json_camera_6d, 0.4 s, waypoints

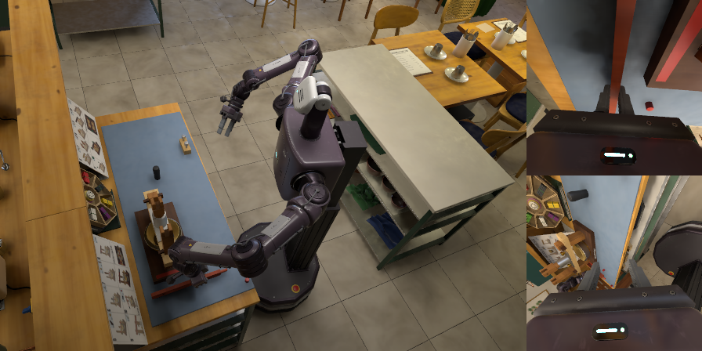R -187 -202 1745, -41 90 13, 49 10 87, 52. L -240 409 1489, 19 48 86, -40 -76 51, 13. Base. Camera 1490, 13 -60 -79
{"right": {"position": [-0.187, -0.202, 1.745], "rotation": [-0.770, -0.420, 0.480, 0.486, 0.100, 0.868], "gripper": 0.052}, "left": {"position": [-0.240, 0.409, 1.489], "rotation": [-0.898, 0.436, -0.050, -0.398, -0.761, 0.512], "gripper": 0.013}, "base": [0.000, 0.000, 0.000]}

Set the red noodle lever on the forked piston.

{"right": {"position": [-0.187, -0.202, 1.745], "rotation": [-0.770, -0.421, 0.480, 0.486, 0.100, 0.868], "gripper": 0.052}, "left": {"position": [-0.207, 0.298, 1.387], "rotation": [-0.732, 0.655, -0.188, -0.670, -0.642, 0.371], "gripper": 0.000}, "base": [0.000, 0.000, 0.000]}
